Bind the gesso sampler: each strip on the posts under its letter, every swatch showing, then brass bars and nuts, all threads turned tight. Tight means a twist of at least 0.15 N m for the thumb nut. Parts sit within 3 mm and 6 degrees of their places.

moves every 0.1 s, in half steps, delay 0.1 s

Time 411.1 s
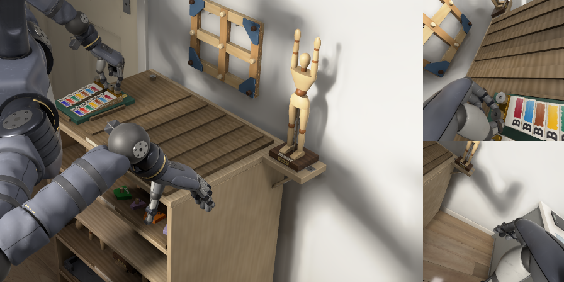C532 R489714530500600500584500554096t515488623i521606624m504606625r487607622l472604602e413693465 L431759748499600500401499511007t516469624i517439625m507456564r490459557l479460552e355659726

Lt500485496i501514495m500499499l500499500
Lt500495499i500505499m500499500l500500501
L501500502500492500500t500501500i500499500m500500501r500501500
L501500502500456500500t501502500i501498500l500501500
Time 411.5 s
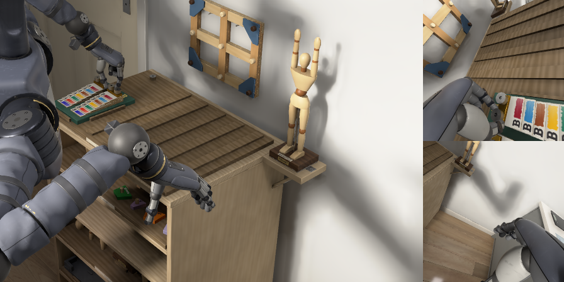C532 R489714530500600500584500554096t515488623i521606624m504606625r487607622l472604602e414693465 L431759748500600500401500510009t516470624i516438625m507455563r490459557l478459552e355658726

L501500502500418500500t500503500i500497500
L500498500499400498500i500497500
L501498498499396498500
L502500499500394500500
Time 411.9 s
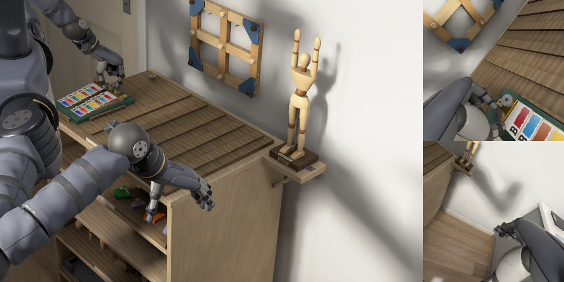C532 R489714530500600500584500554096t515488623i521606624m504606625r487607622l472604602e414693465 L431759748501600499412500452014t516474625i516435625m507456564r491460557l478460552e368644724

L499502502501392502500r500500501
L497502503502390501500i500499500m500501503r500500502l501500502
L496500501501392502500
L495500497501422502500m500500502
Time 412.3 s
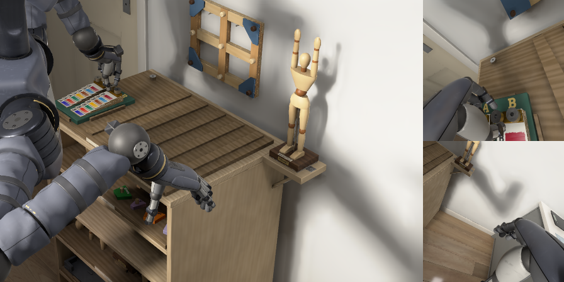C532 R489714530500600500584500554096t515488623i521606624m504606625r487607622l472604602e413693465 L431759749501600500476500403014t516474625i516434625m507457566r491460558l478460553e385643727

Lm500500503r500500502l500500502e517510508
L501500502500494500500i499499500m500500505l500500503
L501500502t499500500m499500506r500500502l500500503
Lt499498500i499501500m499500505r499500506l500501505
